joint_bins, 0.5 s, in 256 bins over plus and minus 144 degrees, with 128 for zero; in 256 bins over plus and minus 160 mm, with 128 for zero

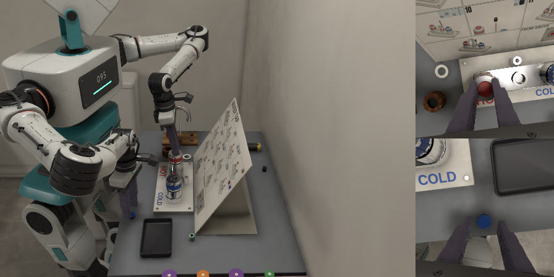R joints 91 32 -117 135 71 -71 102, 265 -113 39, 0 0 -100, 7 -100 0, 44. L joints 98 38 -105 137 -103 84 -61, 323 139 119, 17 6 -98, 33 -94 0, 25. Torso joints 381. Base. Camera 723 -858 840, -23 81 -53, 96 29 3

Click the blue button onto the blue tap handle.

126 127 127 127 125 129 128 88 128 128 128 128 128 128 128 74 128 128 128 128
